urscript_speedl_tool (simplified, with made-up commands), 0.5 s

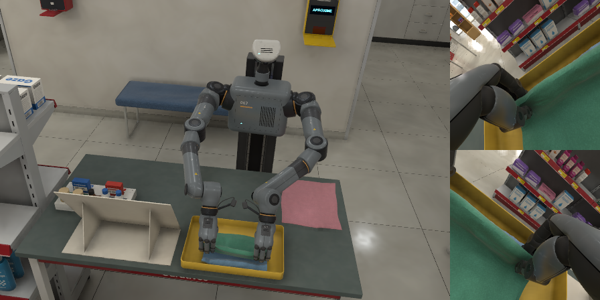R -2 1156 1074, 0 100 -1, -10 0 -99, 0, tips 16 35 123, 24 49 124, 6 49 125, -13 48 120. L 177 1158 1053, -1 100 1, 11 0 99, 0, tips 17 -45 120, 24 -58 124, 6 -56 124, -13 -52 121. Base. Camera 1200, 2 55 84, 100 -4 0

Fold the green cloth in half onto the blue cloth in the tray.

right: speedl(in_tool([0.000, 0.000, 0.000, 0.00, 0.00, 0.00]), a=5)
right: rq_move(164)
right: set_thumb([-0.008, -0.099, 0.030])
right: set_index([0.006, 0.087, 0.021])
right: set_middle([0.000, 0.069, 0.011])
right: set_ring([-0.005, 0.052, 0.002])
left: speedl(in_tool([0.000, 0.000, 0.000, 0.00, 0.00, 0.00]), a=5)
left: rq_move(159)
left: set_thumb([-0.007, 0.096, 0.028])
left: set_index([0.006, -0.070, 0.016])
left: set_middle([0.000, -0.053, 0.009])
left: set_ring([-0.004, -0.042, 0.000])
set_base([0.000, 0.000, 0.000])
